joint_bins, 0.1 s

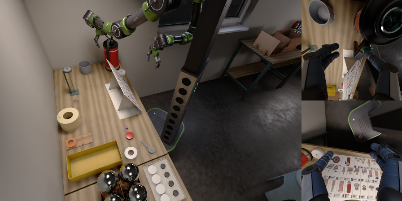R joints -69 -26 126 -40 -97 -97, 223 -44 265, 0 0 -100, -94 33 0, 92, tips 0 -55 146, 12 54 147, -12 54 147. L joints -10 43 46 38 -103 72, 658 52 305, 0 -1 -100, -53 -85 1, 61, tips 0 39 145, 12 -39 146, -12 -38 147. Torso joints 799. Base. Camera -264 960 1041, 27 -61 -74, -85 -51 11

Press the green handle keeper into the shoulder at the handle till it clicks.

128 128 128 128 128 128 186 128 128 128 128 128 128 128 128 128 128 128 127 128 128 128 127 128 128 128 128 128 128 128 128 128 128 128 128 128
